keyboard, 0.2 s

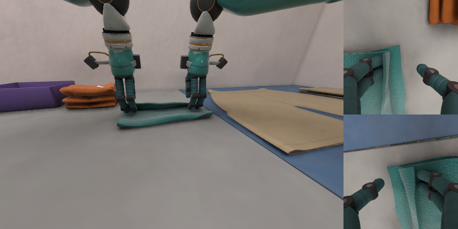R 65 103 377, -4 96 27, 14 27 -95, 53, tips 0 -36 145, 12 34 147, -12 34 146. L -126 102 346, -4 96 28, -15 -28 95, 52, tips 0 35 145, 12 -34 147, -12 -34 147. Base. Head 3 23. Camera 138, 0 39 92, 100 0 0

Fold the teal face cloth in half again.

R> a1 w10 L> a2 w10 x1
